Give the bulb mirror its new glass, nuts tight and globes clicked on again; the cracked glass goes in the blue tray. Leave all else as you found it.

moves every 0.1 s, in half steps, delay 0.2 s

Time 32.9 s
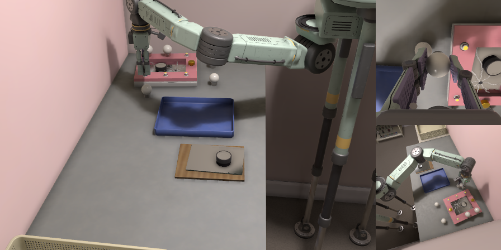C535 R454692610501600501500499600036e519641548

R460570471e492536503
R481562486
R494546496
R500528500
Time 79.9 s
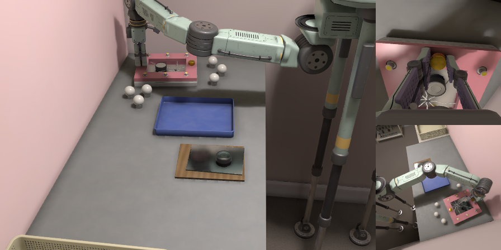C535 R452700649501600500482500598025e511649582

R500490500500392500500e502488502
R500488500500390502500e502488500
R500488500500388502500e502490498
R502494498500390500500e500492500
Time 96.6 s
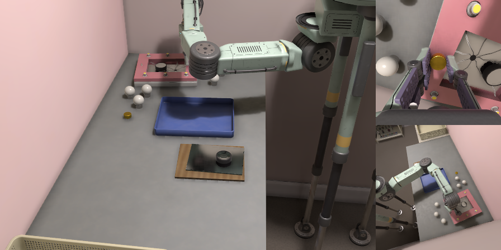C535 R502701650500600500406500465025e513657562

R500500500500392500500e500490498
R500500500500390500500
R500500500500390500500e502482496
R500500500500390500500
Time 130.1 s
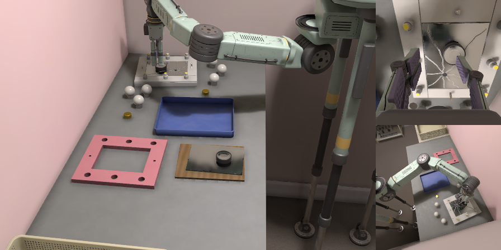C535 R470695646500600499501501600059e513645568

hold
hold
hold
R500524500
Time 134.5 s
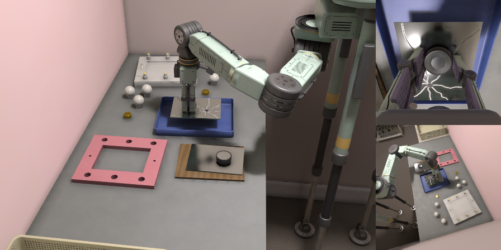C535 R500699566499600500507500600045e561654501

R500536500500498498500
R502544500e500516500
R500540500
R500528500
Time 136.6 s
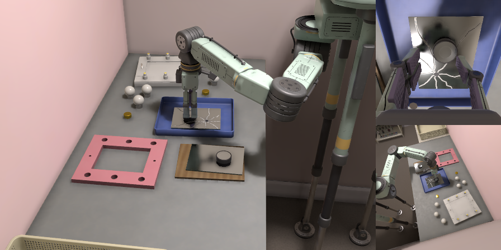C535 R504700559500600500507500600059e571653497

R544494407500502498500e592504479
R542498405500502498500e585514485
R542500407500504500500e591496491
R544502407498504500500e590474499
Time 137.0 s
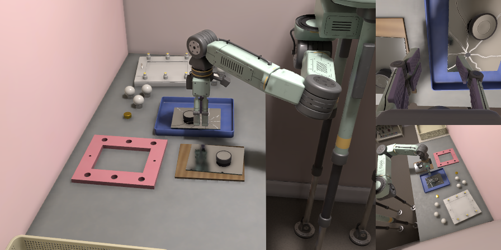C535 R512697542500600500509500600059e587651493

R543506409e580488502
R537508417498504500500e564506503
R532512426
R524514448500502500500
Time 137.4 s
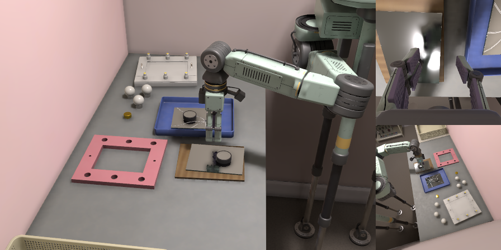C535 R521698522500600500512500599059e606650492

R517518467
R507512485
hold
hold
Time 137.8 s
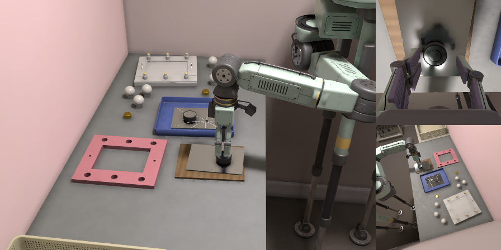C535 R527702509500600501513499599059e615654493

hold
hold
R498522498
R498540498
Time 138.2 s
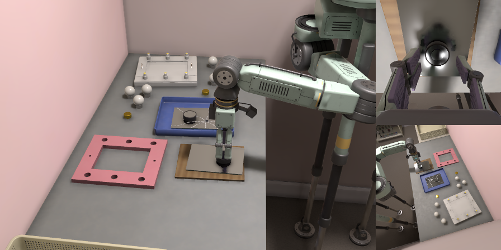C535 R527702509500600500513500599059e615654493

R498536500
R500520500
R500508500
hold
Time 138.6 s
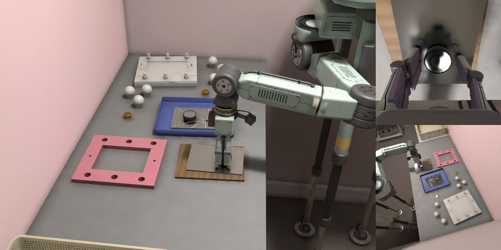C535 R527708509500600500513500599059e615657492

hold
R500500500500502500478
hold
hold
hold
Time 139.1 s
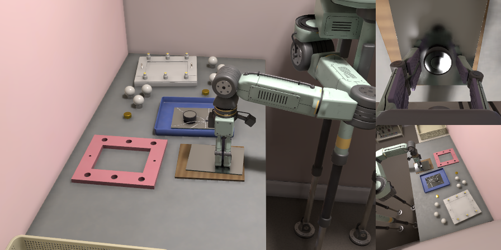C535 R527709509500600500514500599056e615658492

hold
hold
hold
hold
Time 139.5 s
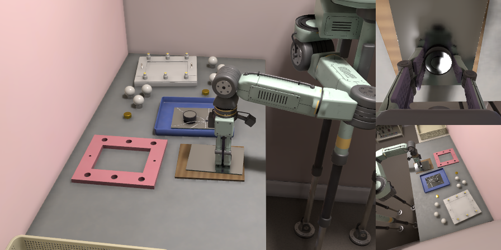C535 R527709509500600500514500599046e615658492

hold
hold
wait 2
R500480502e496482502
R498460506500506500500e492472501
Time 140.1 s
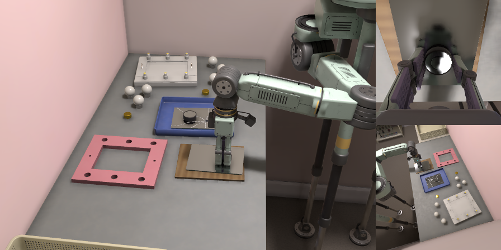C535 R527709509500600500514500599045e615658492

R488446529498522500500e480470498
R478442554500540500500e462472497
R470452578500552500500e442478497
R465462591500556500500e430482498
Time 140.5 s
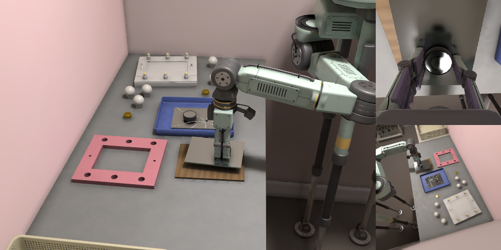C535 R525700513500600500525500597045e610652492

R462472599500558500500e425464504
R460478601500560500500e425450510
R460484601502558500500e417466513
R460486601502558500500e408484517
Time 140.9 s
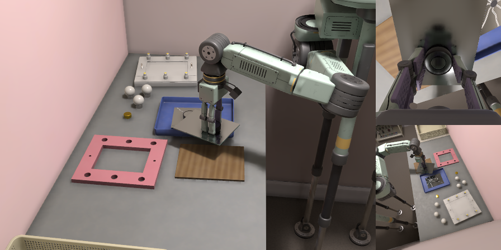C535 R518693530500600499559500581045e599647492

R460488603502560500500e404494520
R460490601500560502500e402500526
R460492603500560502500e399500534
R460496601502558500500e402500540
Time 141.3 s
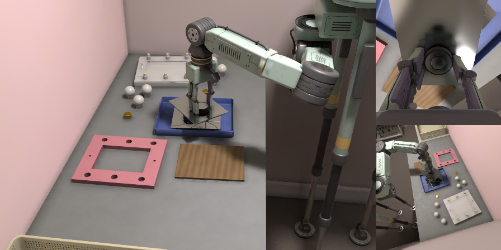C535 R508690555500600500591500542045e573642498

R460496601502556500500e404502548
R458496603502558502500e407500555
R458498603502560502500e409502563
R460500601502558502500e412506569
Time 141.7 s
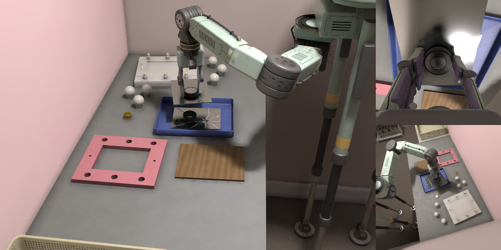C535 R500689577500600499600500500045e552642508

R462502601500558500500e418510572
R460502599500558500500e426506576
R460504603502558502500e431506581
R460504601502558502500e437508585
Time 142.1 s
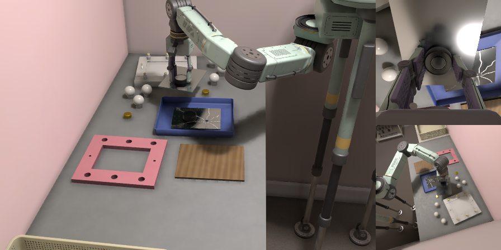C535 R491689599501600499590499456045e533643525

R460506601502558502500e443510588
R458508603502560500500e446512596
R460510597500558502500e456510593
R460512599500558502500e462512597
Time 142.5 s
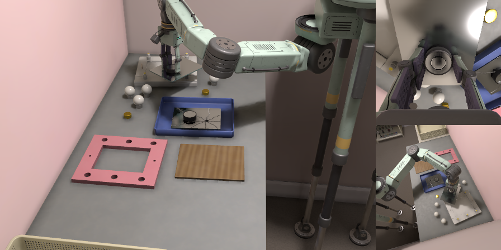C535 R482690622500600500562500422045e520645544

R463516591502558502500e471512590
R467518580502556500500e480514577
R475520556502546502500e485514557
R483518535502536502500e491514535
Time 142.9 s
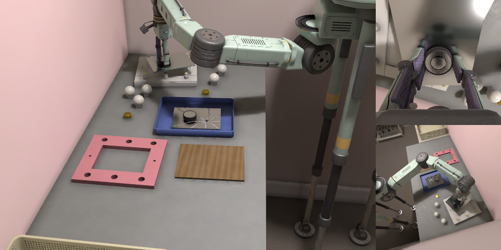C535 R474694643501600500522500402045e513647565

R491510515502520502500e497508514
Re500500502
R500498498500500500500
R500498498
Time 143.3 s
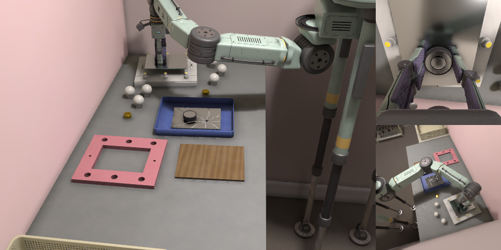C535 R471697650499600500499500400045e512649570

R500502500
R500512500500500498500
R500522500
R500526500500498498500
